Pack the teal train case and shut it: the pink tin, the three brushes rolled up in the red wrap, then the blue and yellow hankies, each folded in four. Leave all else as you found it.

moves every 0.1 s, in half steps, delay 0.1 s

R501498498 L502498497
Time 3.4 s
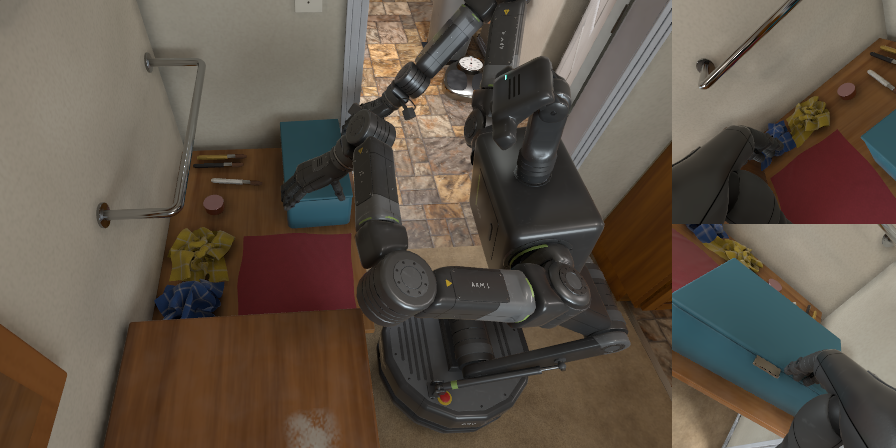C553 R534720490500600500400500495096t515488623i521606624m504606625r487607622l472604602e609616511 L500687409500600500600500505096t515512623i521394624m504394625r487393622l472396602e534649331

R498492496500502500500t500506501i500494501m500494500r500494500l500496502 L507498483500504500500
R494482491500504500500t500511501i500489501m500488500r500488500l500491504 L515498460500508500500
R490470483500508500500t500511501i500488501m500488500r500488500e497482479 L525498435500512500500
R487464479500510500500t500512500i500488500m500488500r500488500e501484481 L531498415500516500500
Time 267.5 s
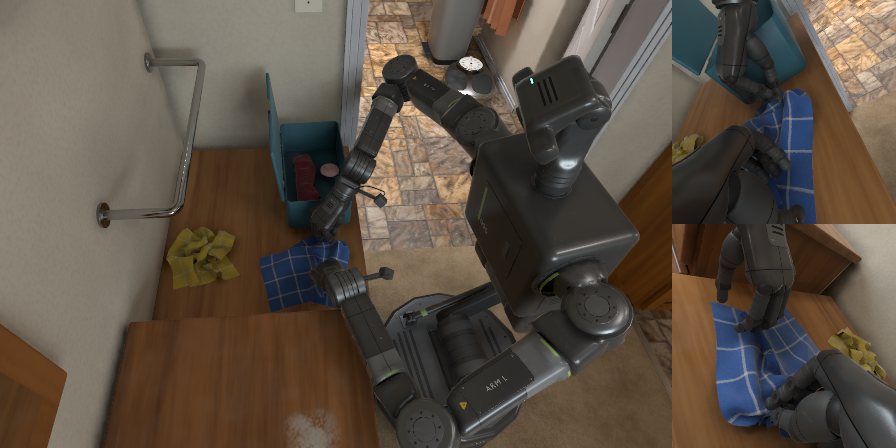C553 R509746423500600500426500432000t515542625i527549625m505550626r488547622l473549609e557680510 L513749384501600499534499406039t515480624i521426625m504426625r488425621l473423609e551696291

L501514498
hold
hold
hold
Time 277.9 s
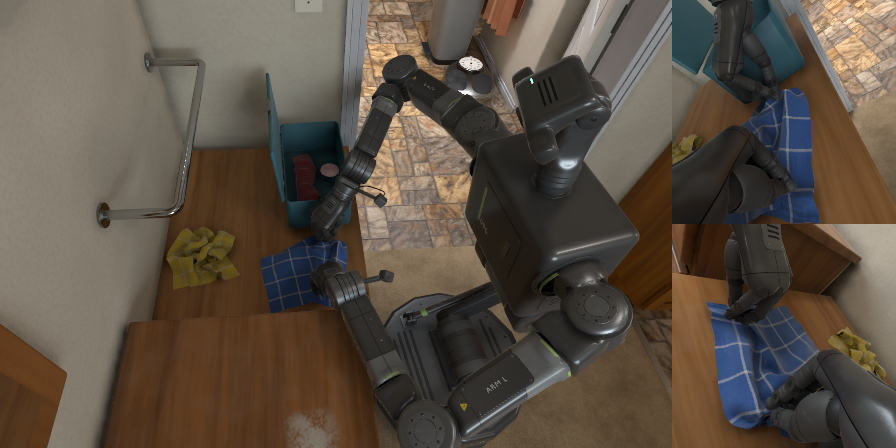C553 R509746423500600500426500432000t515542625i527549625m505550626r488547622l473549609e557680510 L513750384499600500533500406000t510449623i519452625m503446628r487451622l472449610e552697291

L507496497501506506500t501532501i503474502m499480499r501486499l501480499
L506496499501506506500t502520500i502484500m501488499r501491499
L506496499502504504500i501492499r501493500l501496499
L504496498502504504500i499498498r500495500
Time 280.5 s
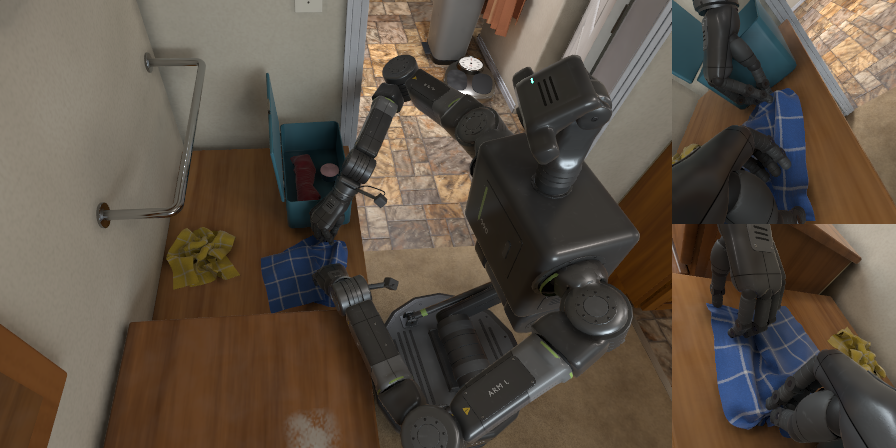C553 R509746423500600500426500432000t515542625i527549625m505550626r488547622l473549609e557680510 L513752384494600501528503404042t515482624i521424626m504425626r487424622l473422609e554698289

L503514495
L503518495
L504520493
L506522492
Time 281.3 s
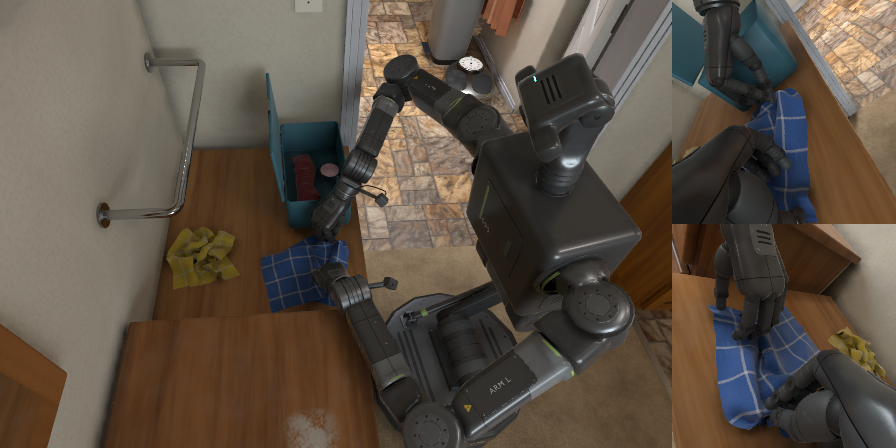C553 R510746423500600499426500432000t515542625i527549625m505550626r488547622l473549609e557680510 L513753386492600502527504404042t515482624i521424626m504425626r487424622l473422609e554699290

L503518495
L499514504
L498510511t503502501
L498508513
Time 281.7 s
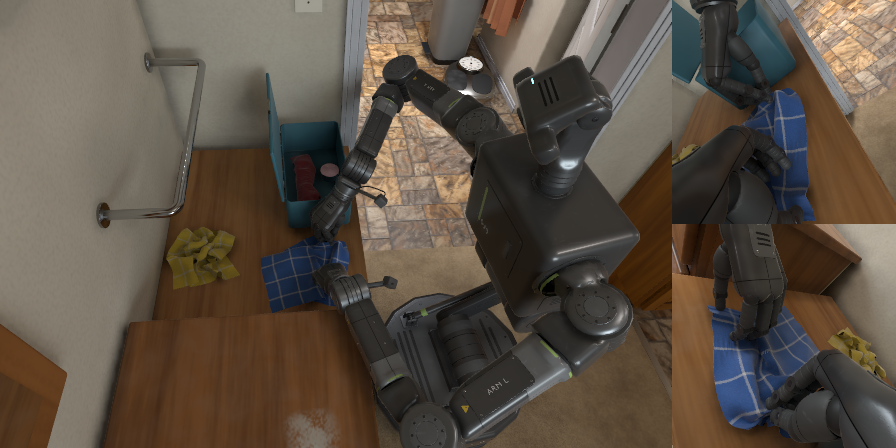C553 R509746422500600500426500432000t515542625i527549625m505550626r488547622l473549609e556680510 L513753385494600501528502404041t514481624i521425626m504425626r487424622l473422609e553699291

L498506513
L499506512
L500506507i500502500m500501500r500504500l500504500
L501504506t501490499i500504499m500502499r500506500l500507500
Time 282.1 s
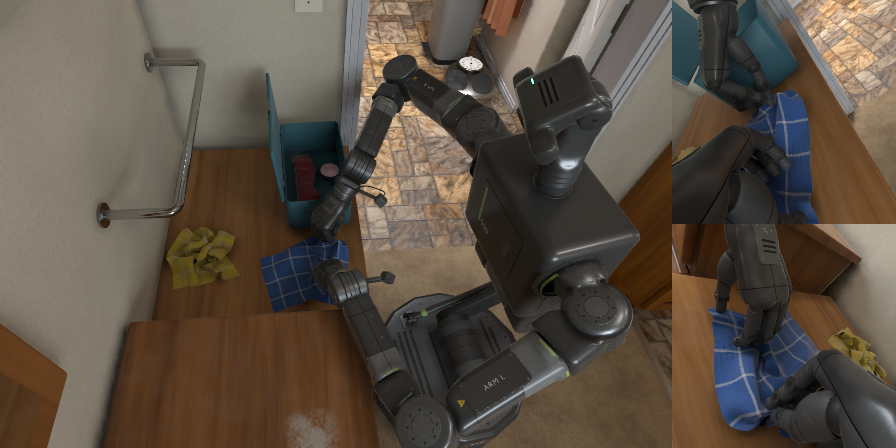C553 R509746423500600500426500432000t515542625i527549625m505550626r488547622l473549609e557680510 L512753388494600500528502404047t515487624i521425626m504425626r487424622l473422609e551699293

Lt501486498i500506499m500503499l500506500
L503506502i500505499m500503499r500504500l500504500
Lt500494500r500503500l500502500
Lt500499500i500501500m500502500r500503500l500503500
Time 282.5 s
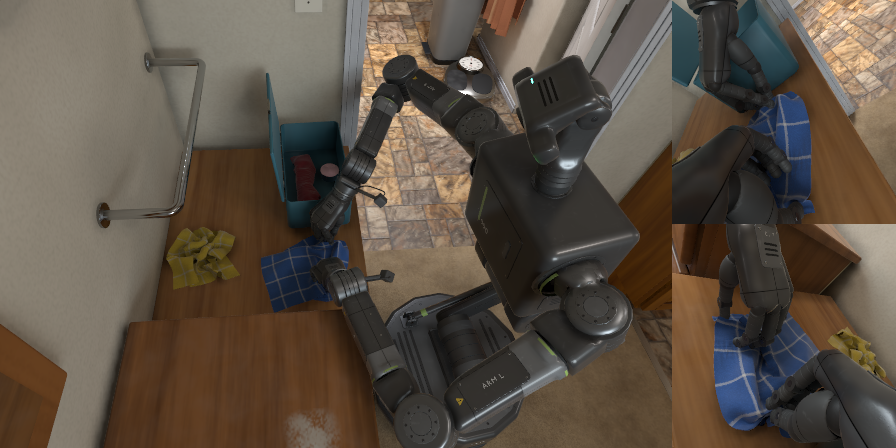C553 R509746423500600500426500432000t515542625i527549625m505550626r488547622l473549609e557680510 L512753389494600501528502404032t515476623i521430625m504427625r487430622l472429609e551699294

Lt500501501
Lt500502501r500502500l500503500
Lm500501501r500502500
hold
Lr500502500l500501500
L501506498t501497499i500503500m500503499l500501500
L501506503498500499500t501488497i500507499m500505498
L498506506t502479494i500512498m500507498l500501500
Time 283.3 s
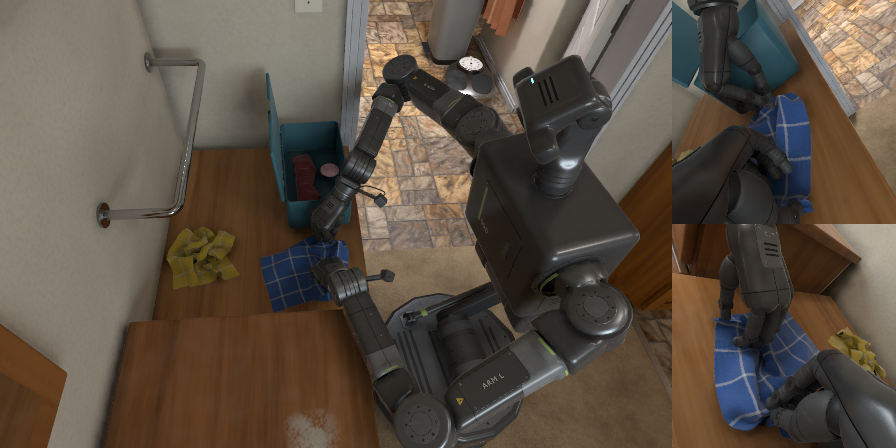C553 R509746423500600500426500432000t515542625i527549625m505550626r488547622l473549609e557680510 L512753389494600501528503404030t515476624i521431625m504430625r487436622l472433609e551699294

L499506509498500499500t502478493i500511497m500506498r500501500l500502500
L501504506t502485495i499509497m500506499r500503500l500503500
L502504504t501492498i499506498m500505499r500504500l500504500
L501504503i500506499m500504500r500504500
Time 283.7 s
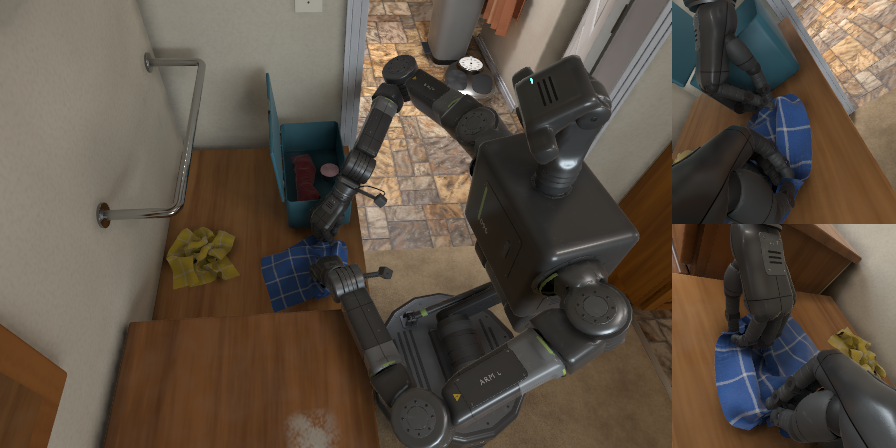C553 R509747423500600500426500432000t515542625i527549625m505550626r488547622l473549609e557680510 L511753391495600500528501404001t516456618i521443622m504438623r487437622l472435609e550699296

L501506503t501493498i500507499m500503500r500504500l500504500
Lt501492498i500508499m500503500
L502508501t501491497i499508498m500504500r500503500l500503500
L502508501t501489496i499509497m500504499r500503500l500503500
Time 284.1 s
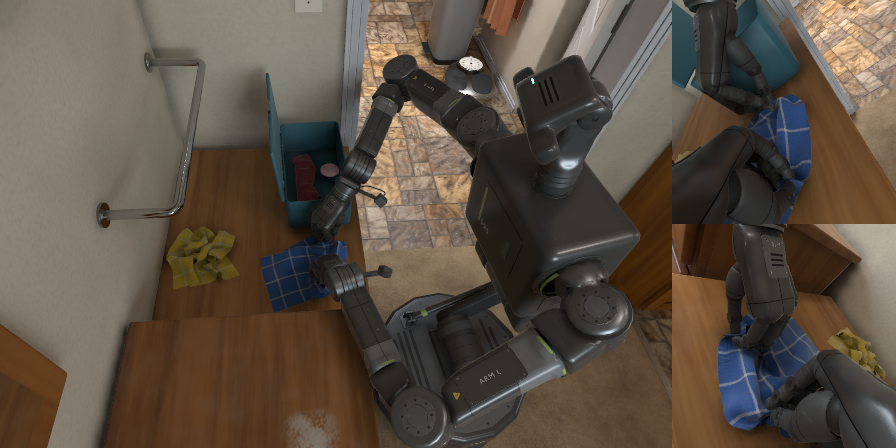C553 R509746423500600500426500432000t515542625i527549625m505550626r488547622l473549609e557680510 L511753392495600500528502404000t516456619i521444623m504442623r487442622l472440609e550700297

Lt501488496m500504499r500503500l500503500
Li500510497m500504499
Lr500502500l500502500
L503508499t502487495m501505499
L504508498i499511496r500502500l500502500
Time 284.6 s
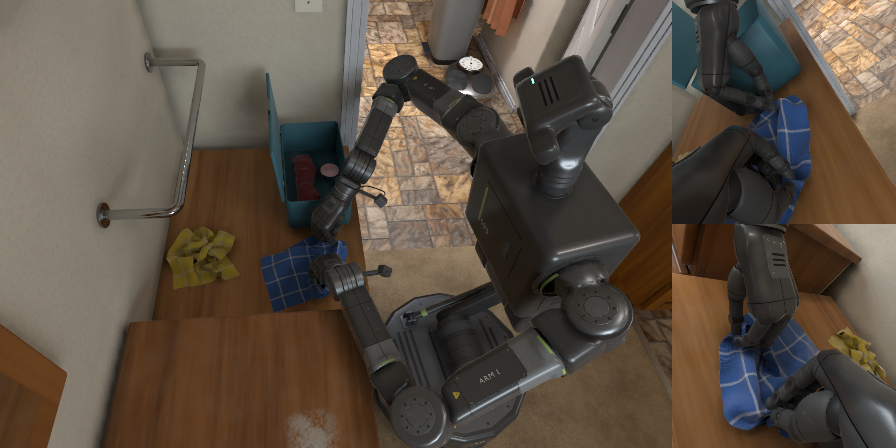C553 R509746423500600500426500432000t515542625i527549625m505550626r488547622l473549609e557680510 L511753392495600500528502404000t516456621i521444624m504444624r487446622l472444609e550700297

Lt501486494i499512496m500505498
L504508498m500505498r500502500l501502500
Lt502485494
Li500512495m501506498
Li500513495r500501500l500501500
Lt502484493
Lr500501500l500501500
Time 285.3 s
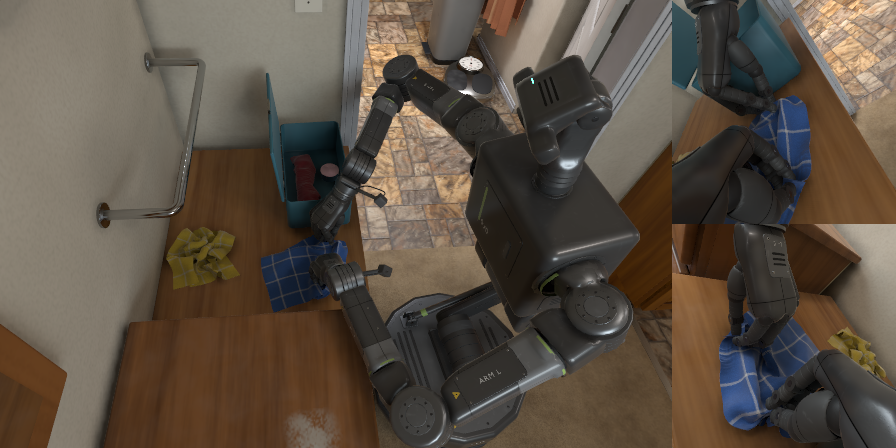C553 R509746423500600500426500432000t515542625i527549625m505550626r488547622l473549609e557680510 L511753392495600500528502404000t516457621i521444625m505445625r487449622l473447609e550699297

hold
R501496498 L504504498
R502492497 L504492498
R502488494 L504478498m500506497
R502482494 L504464498
R503478492 L502456494t501484493r500501500
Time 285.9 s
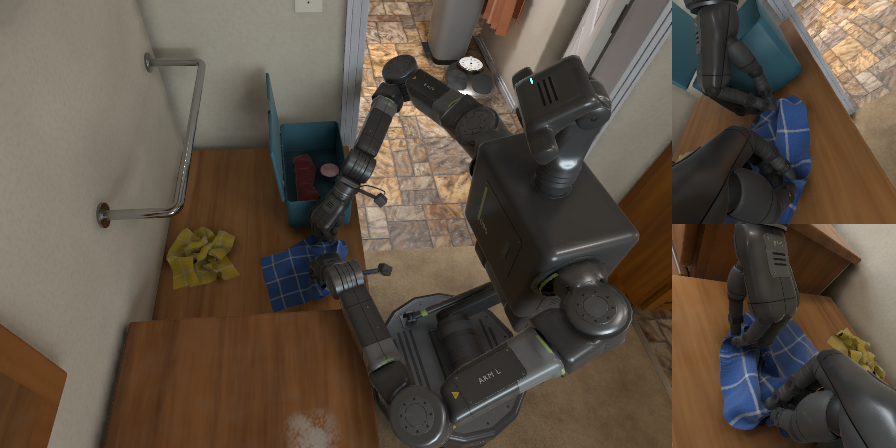C553 R509745422500600500426500432000t515542625i527549625m505550626r488547622l473549609e556680510 L511751392495600500528501404000t517456621i521444625m505445625r487449622l473447609e549699297

R500476493500498500500 L500456493500498500500l500501500
R497472493 L496458492501496498500
R492464494499498502500 L491456489501492498500i499514494
R490460493498496503500 L487454487501490498500t501484493
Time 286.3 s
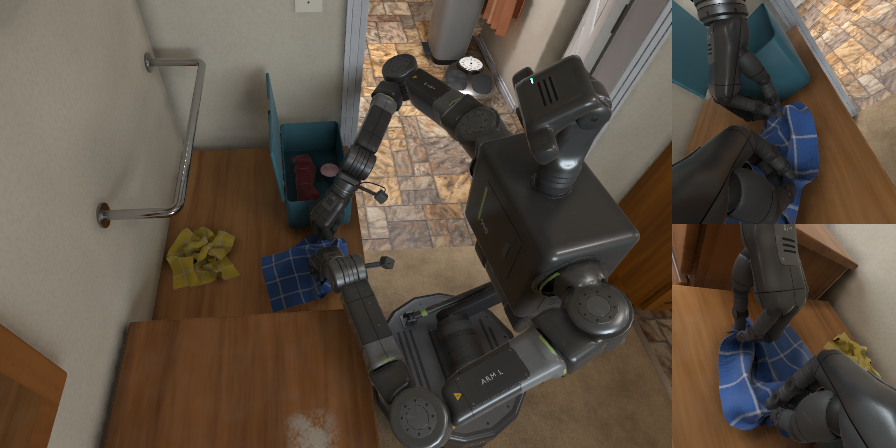C553 R508741421500600500427500432000t515542625i527549625m505550626r488547622l473549609e556679510 L511743391495600500529501404000t517456621i522444625m504445625r487450622l473448609e548695296

R486456493 L486454485502488497500
R484454492499496502500 L483452486504488498500
R484452492498496503500 L481452485504488498500
R483450493498496503500 L481452485504486498500
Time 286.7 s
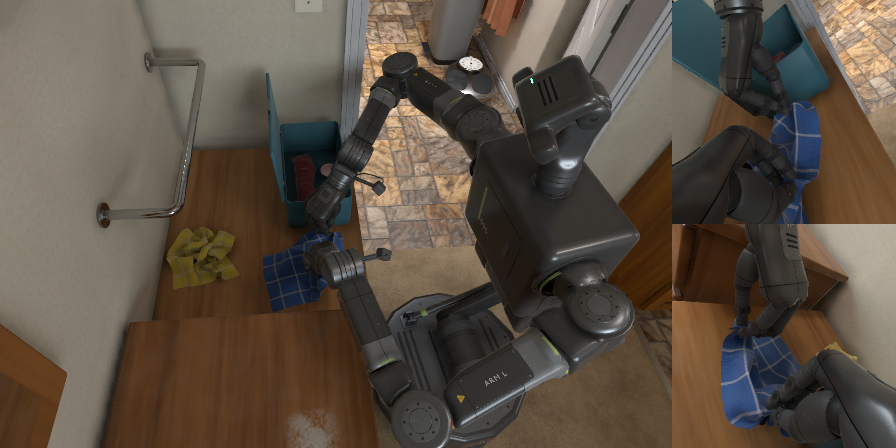C553 R505732420499600498429498430000t515542625i527549625m505550626r488547622l473549609e555677509 L507733388497600501537502407000t517456621i523444625m504445625r487450622l473448609e548691294

R485450494498496503500 L482450488504488498500e495472494
R485450494498496503500 L483450489503490499500
R486450495498496503500 L482446490502490501500
R485446494496496502500 L484446492502490501500
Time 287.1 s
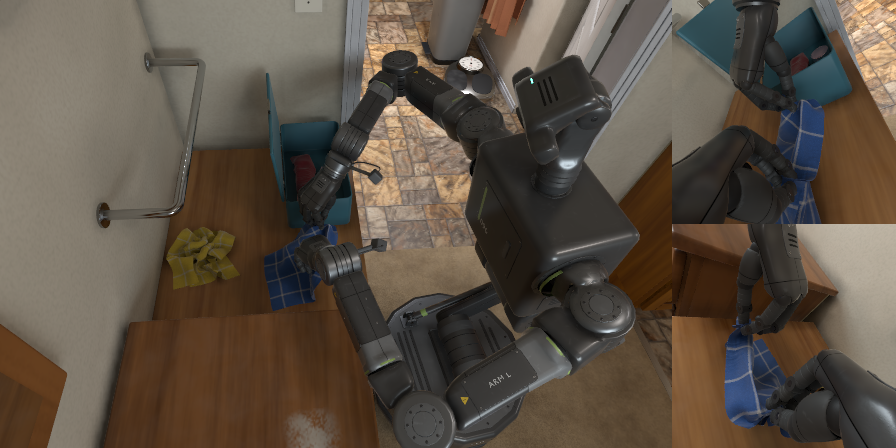C553 R501722419496600497431495428000t515542625i527549625m505550626r488547622l473549609e553675509 L503723386498600504545504411000t517456621i523444625m504445625r487450622l473448609e547685292

R483442493 L483440493503490502500
R482438495498498503500 L483440493503490502500
R482436495498496503500 L483436493503490502500
R482436495498496503500 L483436493503492502500
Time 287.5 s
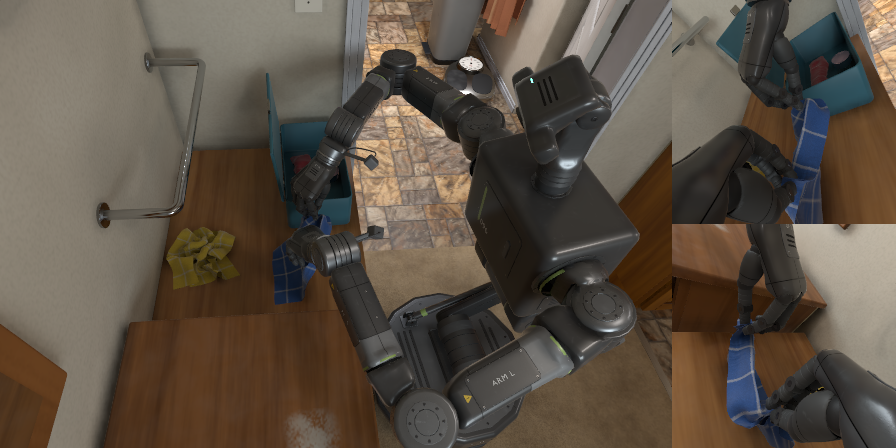C553 R498711418495600494432492427000t515542625i527549625m505550626r488547622l473549609e551674508 L499712385497600505551506414000t517456621i523444625m504445625r487450622l473448609e546680292

R482434495496496502500 L483434493505492503500
R483436496496498502500 L483438493505492503500e494464501
R483440496498498503500e484484492 L485442494503492502500
R486444495498496503500 L485446494503492502500t501484493
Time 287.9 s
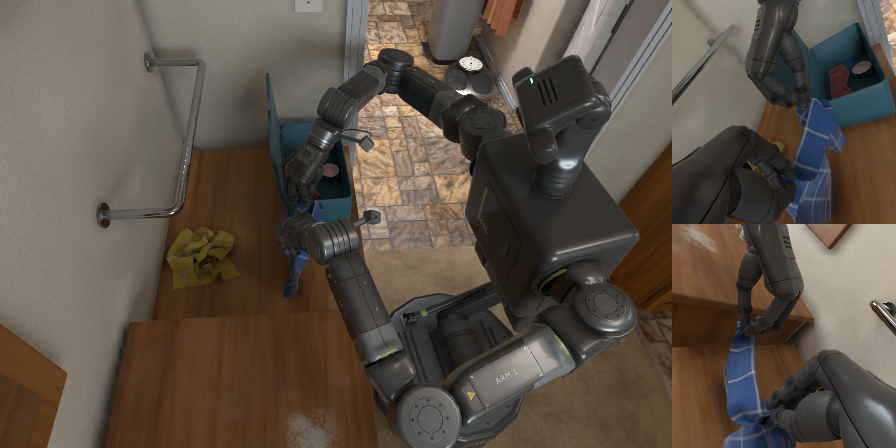C553 R493698417493599492434489425000t515542625i527549625m505550626r488547622l473549609e548672506 L495699384494600508556510418000t517456621i523444625m504445625r487450622l473448609e544673292

R486450495 L487450494503494502500
R489456495498498503500 L489456495502494504500
R492464497 L493464496m500507497
R496474499 L495474497502496501500
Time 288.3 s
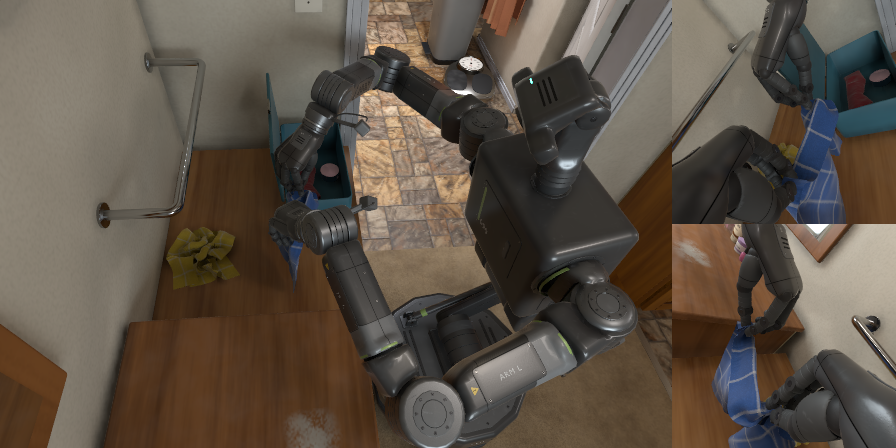C553 R490688416492599490436487424000t515542625i527549625m505550626r488547622l473549609e544669504 L492689383492599510560512421000t517456621i523444625m504445625r487450622l473448609e544668292

R498484499
Li497515494
Lr500501500
hold
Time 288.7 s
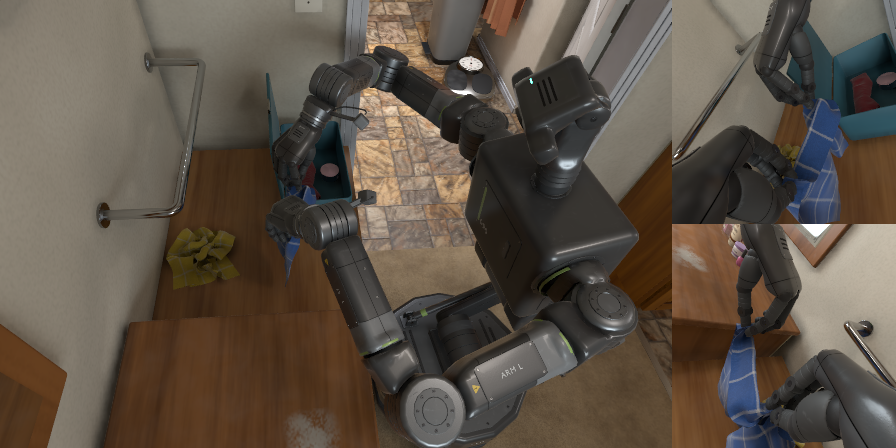C553 R489684416491599490436487424000t515542625i527549625m505550626r488547622l473549609e543669503 L491686383492599510561513422000t517456621i522444625m504446625r487450622l473448609e543666293

Lt502483492l500501500
hold
hold
hold
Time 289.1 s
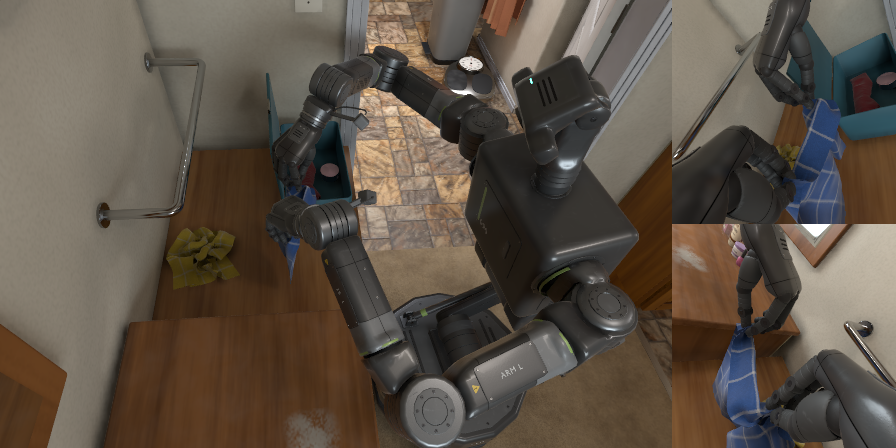C553 R489684416491599490436487424000t515542625i527549625m505550626r488547622l473549609e543669503 L491686383492599510561513422000t516456622i520444626m504446625r487451622l473449609e543666293

hold
R502498497
hold
R503498495
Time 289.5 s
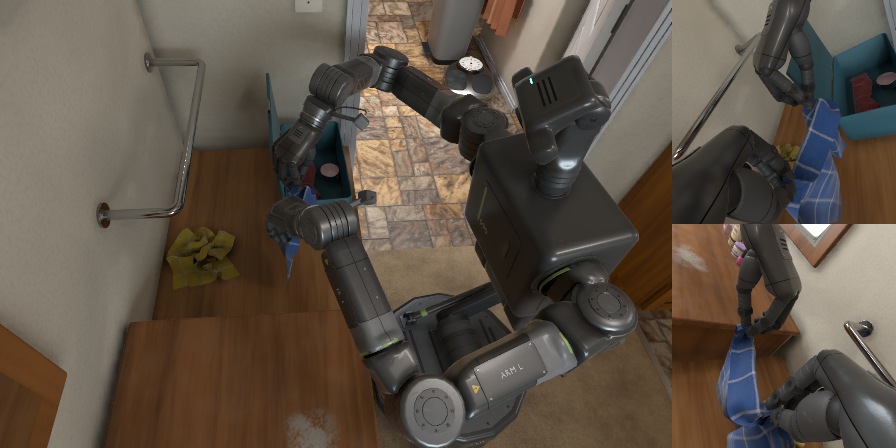C553 R489684416491599490436486424000t515542625i527549625m505550626r488547622l473549609e543669503 L491686383492599510561513422000t516456622i520444626m504446625r487451622l473449609e543667293

R502498497
hold
hold
hold
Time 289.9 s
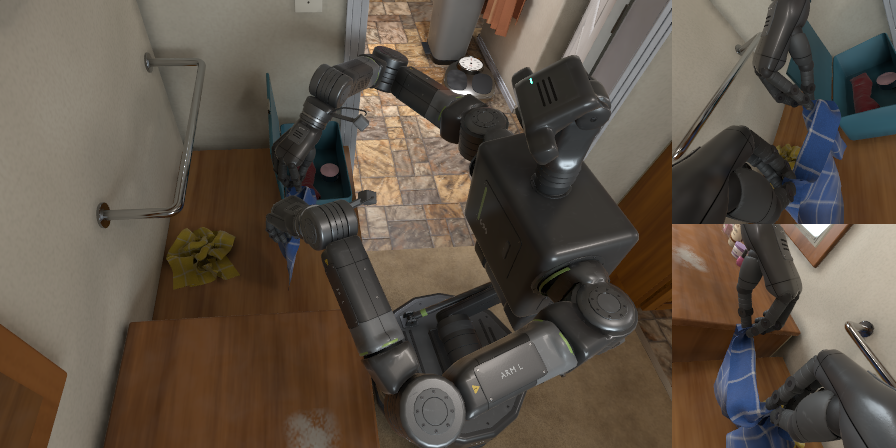C553 R489685416491599490436487424000t515542625i527549625m505550626r488547622l473549609e543669503 L491686383492599510561513422000t516456622i520444626m504446625r487451622l473449609e543667293

hold
hold
R486498495497506501500 L486496493502490501500
R470500491495514504500 L469494489502478504500
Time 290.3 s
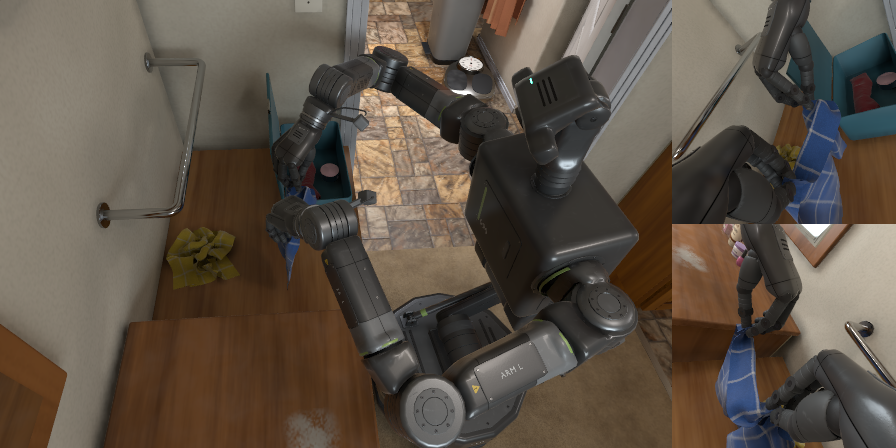C553 R489685416491599490436487424000t515542625i527549625m505550626r488547622l473549609e543669503 L491686383492599510561513422000t516456622i520444626m504446625r487451622l473449609e543667293

R456502487495522504500 L454494486504468505500
R450502485494524505500 L450494485505464506500
R448502484496524507500 L448496484507466507500
R450504488496524507500 L450496485505468506500
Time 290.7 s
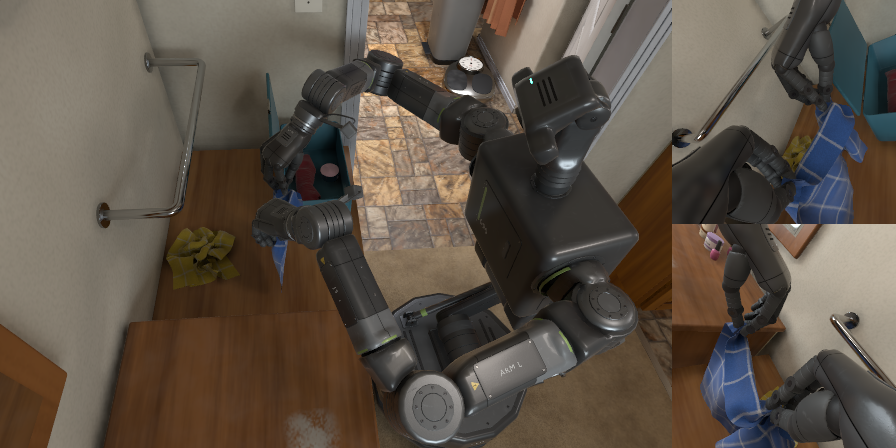C553 R480685414487598487427482434000t515542625i527549625m505550626r488547622l473549609e539670500 L482685380487599511575517436000t516456622i520444626m504446625r487451622l473449609e543666294

R453508490496522507500 L452502489503472507500
R455514491497520505500 L456508494503476507500
R463520494497516505500 L465516495503482507500
R473524496499512504500 L473520494502486504500e497506508
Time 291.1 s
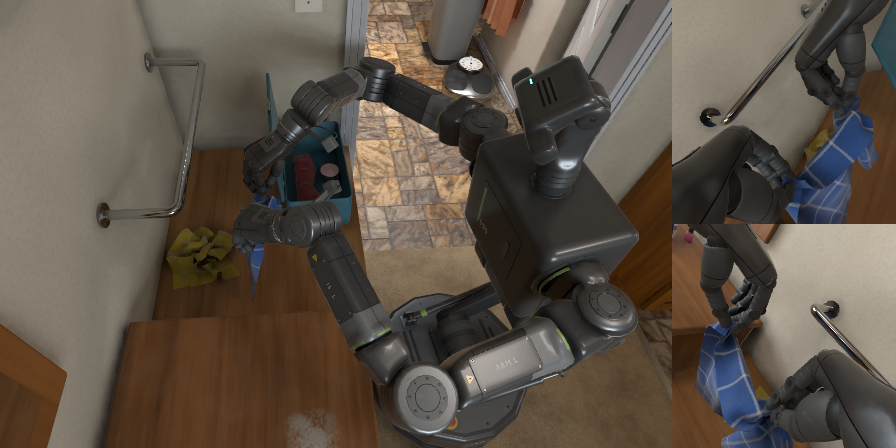C553 R469688412482597487419478447000t515542625i527549625m505550626r488547622l473549609e535672496 L471686378481598510585522453000t516456622i520444626m504446625r487451622l473449609e541666297

R489526498 L491524496501492503500
R505526496 L506524499
R517528500e512504511 L519528501500498500500
R524532500500502500500 L524530500
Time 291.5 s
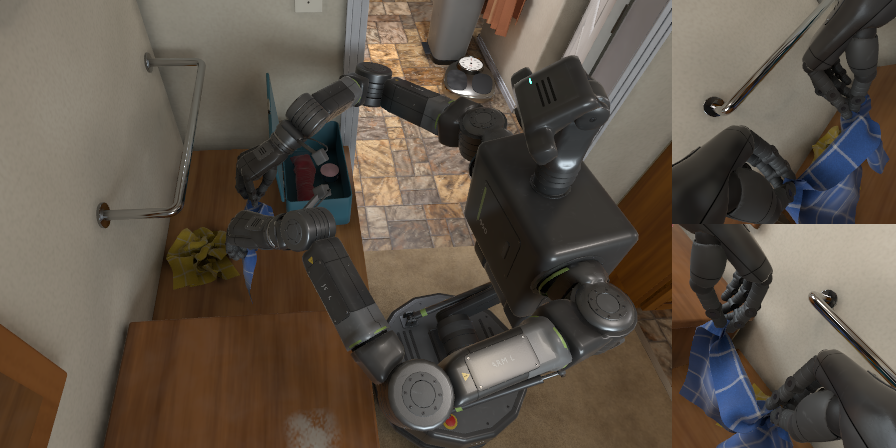C553 R466693411480597488416476451000t515542625i527550625m505550626r488547622l473549609e534675495 L468691378478597510588524459000t516456622i520444626m504446625r487451622l473449609e541668298

R530534501 L532534500
R536536500501500498500 L536538500499500497500
R539536500502498497500 L540536501498500496500
R540536501502500497500 L543538500498500496500
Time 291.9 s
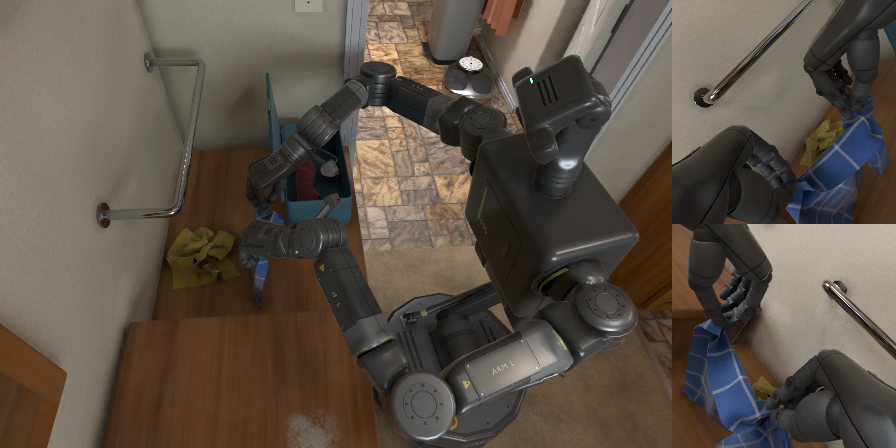C553 R471701412480597488416476451000t515542625i527550625m505550626r488547622l473549609e538676498 L473698378479597509588523459000t516456622i520444626m504446625r487451622l473449609e543673295

R542538502502500497500 L546540500
R545538502502500497500 L548542501499500497500
R548538501501500496500 L548540501498500496500
R545538502502500497500 L548540501498498496500e508516491
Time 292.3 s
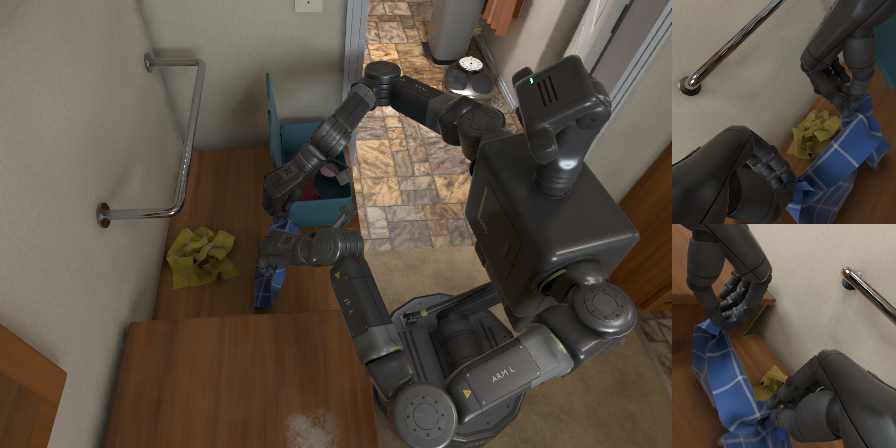C553 R480709412482598489415479451000t515542625i527550625m505550626r488547622l473549609e542678501 L482707379481598509589521459000t516456622i520444626m504446625r487451622l473449609e545678292

R542538502502500497500 L545540502498498496500
R540536501502498497500 L542538502498500496500
R538538501503500495500 L539538500499500494500
R535538502503500495500 L539538500499500494500
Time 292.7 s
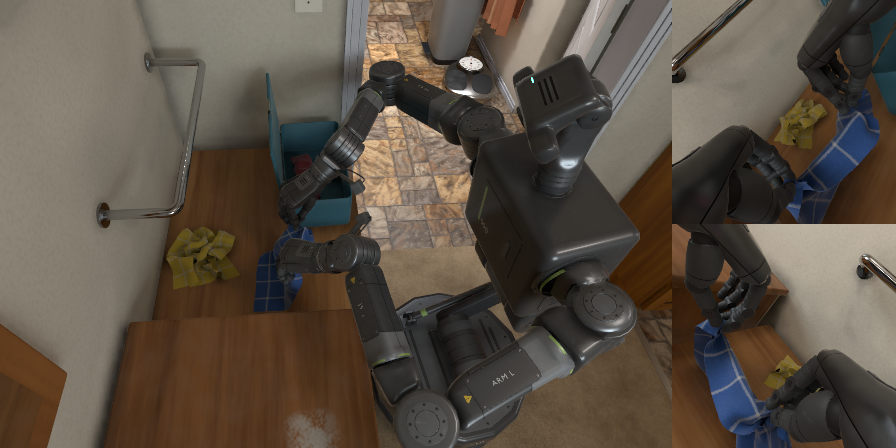C553 R489717413485598490415482451000t515542625i527550625m505550626r488547622l473549609e546679503 L491716379484598507590518460000t516456622i520444626m504446625r487451622l473449609e547682291

R536536500 L538538501498500496500
R536536500502498497500 L538538501498500496500
R538538501503498495500 L537538503498500496500
R535538502503498495500 L537540503499500494500
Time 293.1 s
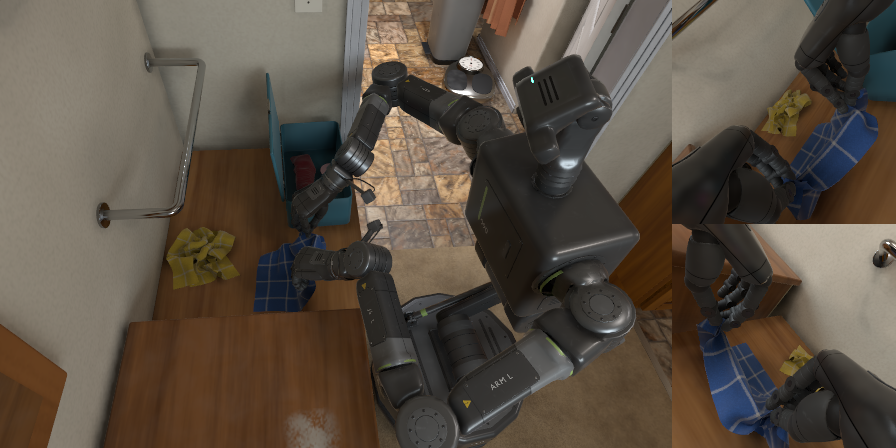C553 R496726413487599492415485450000t515542625i527550625m505550626r488547622l473549609e548681505 L499724379487599506590514460000t516456622i520444626m504446625r487451622l473449609e549687290

R535536502503500495500 L537538503497500493500e504518501
R535536502503500495500 L538538501497500493500e504516501
R535536502503498495500 L537536503496500495500e505518503
R535534502503498495500 L537538503496500495500e507522504
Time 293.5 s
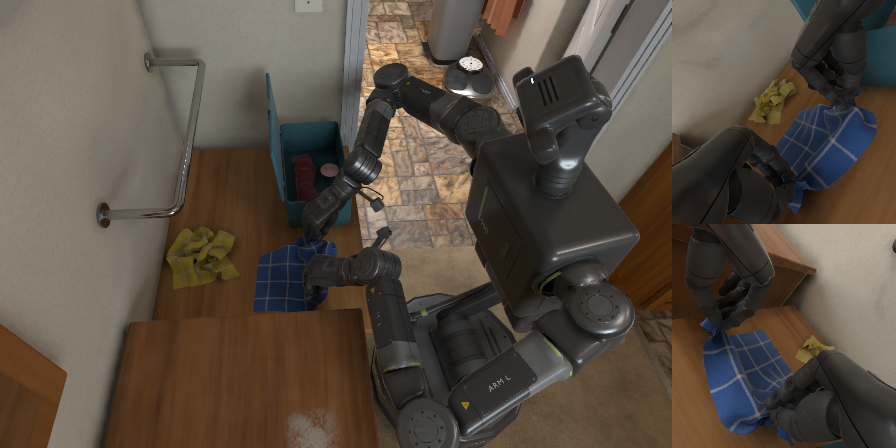C553 R503734414491599494414489449000t515542625i527550625m505550626r488547622l473549609e550683505 L506733380491600504591510459000t516456622i520444626m504446625r487451622l473449609e550691290

R533532501503500495500 L538536504497500493500e505520503
R533532501504500493500 L537532503499500494500
R535530502504500493500 L537532506497500493500
R535530505504500493500e505500503 L537530506497500493500
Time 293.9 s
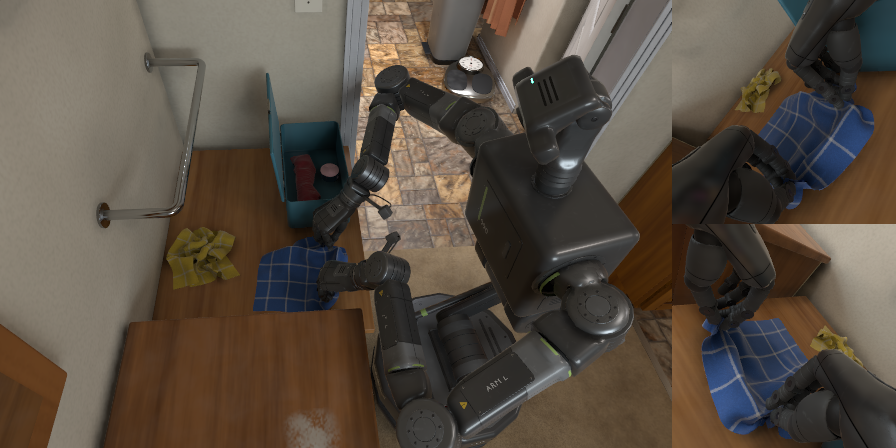C553 R510741415495600497415494448000t515542625i527550625m505550626r488547622l473549609e552686506 L514741381495600502591505459000t516456622i520444626m504446625r487451622l473449609e551696291

R532526507504500493500 L537528506497500493500
R524518504503500495500 L528522505496500495500
R516510501 L518512502498500496500
L507504500
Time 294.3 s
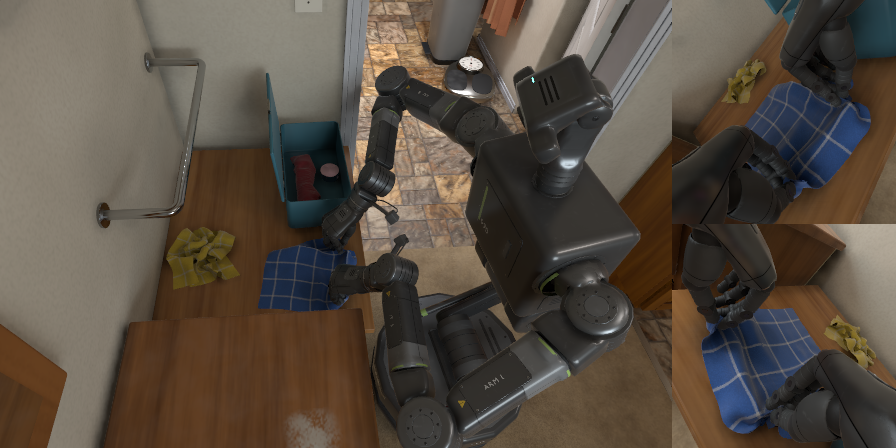C553 R516747416500600499414499448000t515542625i527550625m505550626r488547622l473549609e553686506 L521747382499600500591500459000t516456622i520444626m504446625r487451622l473449609e552699293

hold
hold
hold
R500502500500494500500 L501500498502502501500
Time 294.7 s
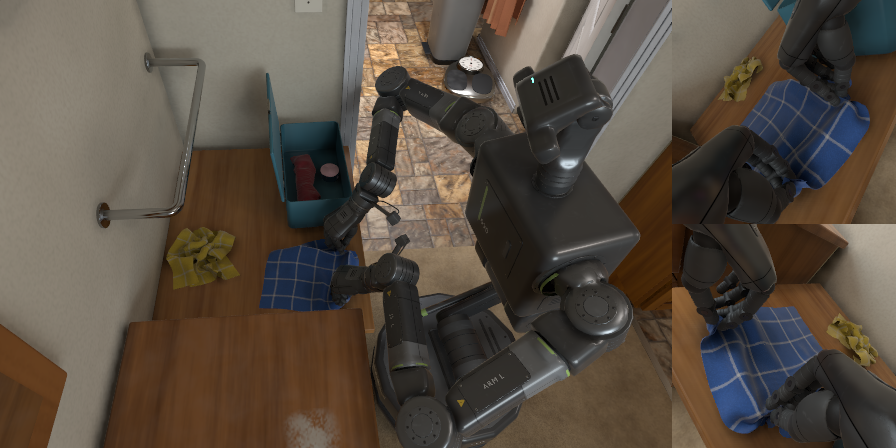C553 R517748416500600500414500448000t515542625i527550625m505550626r488547622l473549609e553686506 L522747382500600499591499459000t516456622i520444626m504446625r487451622l473449609e552700293

R498504499500488500500 L499504497502504501500
R497508501499484502500 L499508497500506500500
R496508499499480502500 L498510499500508500500
R497510501499480502500 L499512497500508500500
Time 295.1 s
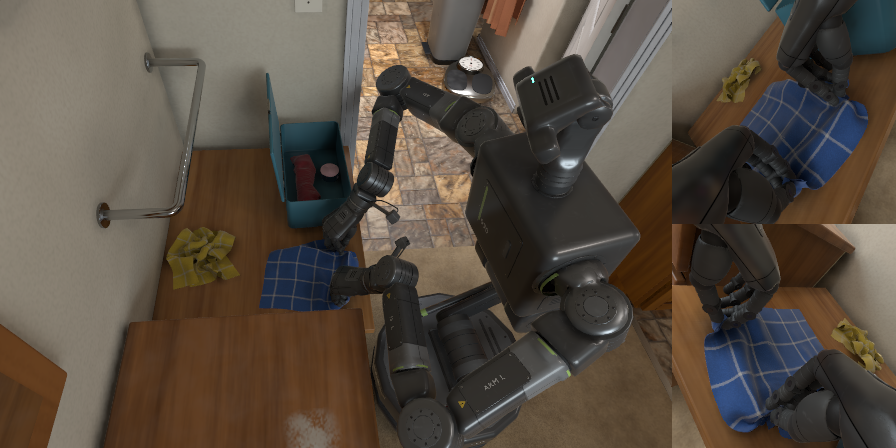C553 R516749416500600499418499442000t515542625i527550625m505550626r488547622l473549609e553685507 L521748382500600500590500457000t516456622i520444626m504446625r487451622l473449609e553700292

R496508499499480502500 L501510498502508501500
R498508499500484500500 L501508498502506501500
R498506499500488500500 L500506500502504501500
R498502499499492502500
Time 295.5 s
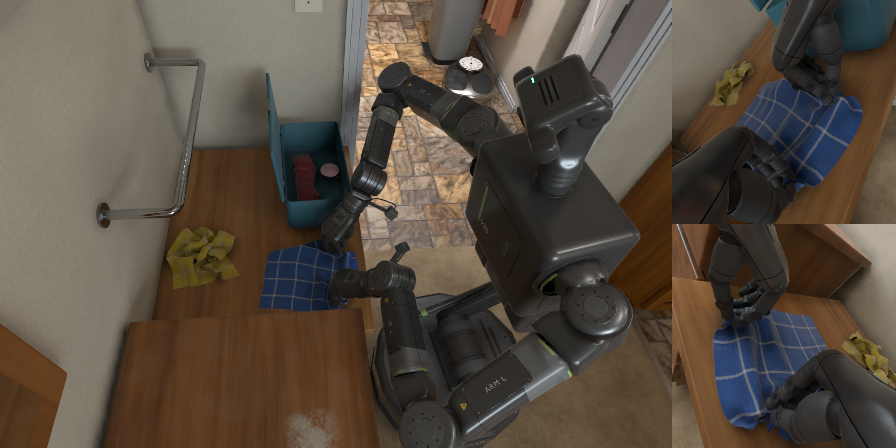C553 R515751416499600499427499432000t515542625i527549625m505550626r488547622l473549609e554684508 L521751382500600500588500452000t516456622i520444626m504446625r487451622l473449609e554700291

R500500500 L501500498
hold
hold
hold
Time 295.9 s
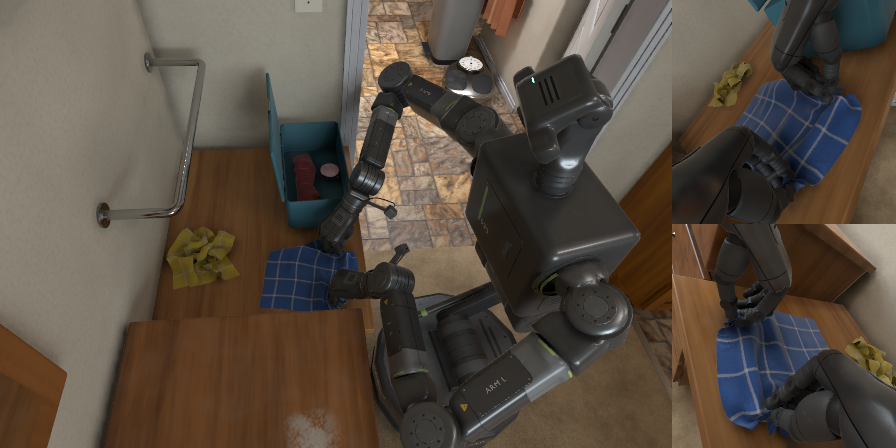C553 R515751416499600498429498429000t515542625i527549625m505550626r488547622l473549609e554684508 L521752382500600501587501451000t516456622i520444626m504446625r487451622l473449609e554701291

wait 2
R501500498 L501500498
L501502498
hold
L503502499
hold
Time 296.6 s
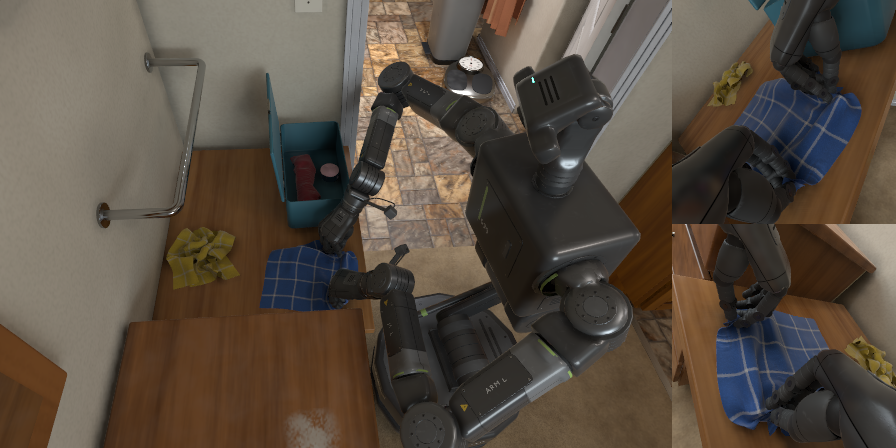C553 R515752416499600498429498429000t515542625i527549625m505550626r488547622l473549609e554684508 L521752382500600501587501451000t516456622i520444626m504446625r487451622l473449609e554701291

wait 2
R503500499t502522490i493490495m500496497r499504501l498503501 Lt501487494i500512495m500503498r500497500l499497501
R504500501t501500499i495506501m499512501r498518502l496513503 Lt500504500i500498499m500492500r499489501l498490502
Rt500474501i497526502m499530501r498538502l497530502 L504498498t499523503i500485500m500482501r499477502l498475501
R504498501t502468501i499536500m500533500r499535499l502532499 Lt499530503i500480500m500478501r500476500l500477500
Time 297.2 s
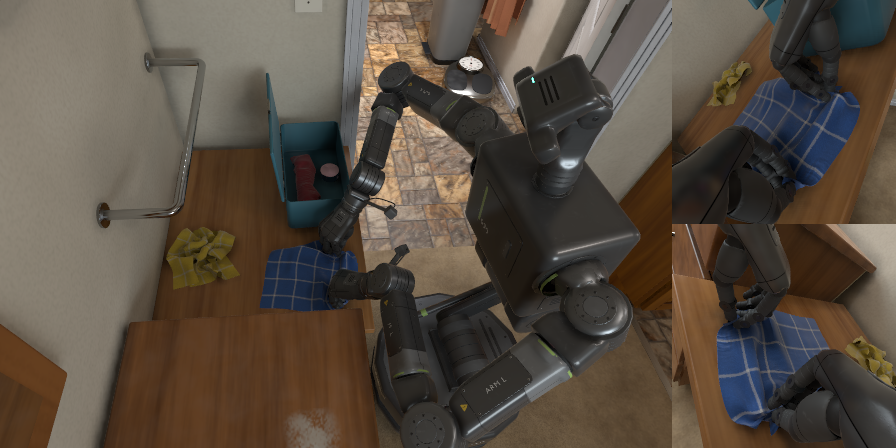C553 R515752416499600498429498429000t513543624i523553626m504553626r487552623l471553611e555684508 L521752382500600501587501451000t516456621i521443625m504445625r487448622l472446610e554701291

R504498501t501465500i498531498m500527498r501522498l504524497 L505498496t499527502i500480500r501484499l502481498
R505496503t500481498i498516497r502508498l502513497 Lt500513501i500489500m500490500r501492498l501490498
Rt500492499m500504499r502503499l501507498 L505498496t500504500r500494499l501494499
R504498501r501502499 Lr500495500
